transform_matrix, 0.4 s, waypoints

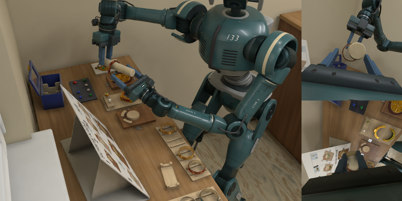R 455 -294 273, 21 4 -98, -97 -14 -21, 29. L 443 -210 250, 14 -92 37, -99 -15 0, 78. Base. Camera 1187 724 1007, -56 -58 -60, -72 70 -1
right matrix: 0.149 -0.966 0.211 0.455 -0.989 -0.144 0.037 -0.294 -0.005 -0.214 -0.977 0.273; gripper: 0.029
left matrix: -0.060 -0.989 0.136 0.443 0.369 -0.149 -0.917 -0.210 0.927 -0.005 0.374 0.250; gripper: 0.078
base: 0.000 0.000 0.000

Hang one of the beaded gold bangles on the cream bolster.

right gripper: 0.000
left matrix: 0.028 -0.985 0.170 0.427 -0.095 -0.172 -0.980 -0.119 0.995 0.011 -0.099 0.204
